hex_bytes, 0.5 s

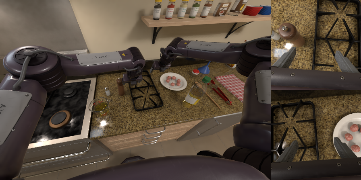R 171 457 601, -10 87 48, 98 1 20, 88. L -28 456 469, -10 87 48, 98 1 20, 96. Base. Head -10 49. Camera 1545, 0 75 66, 100 0 0

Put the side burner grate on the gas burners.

6A67D7C257F68127D8A736907D4C2A8038187E6A87800800800800800
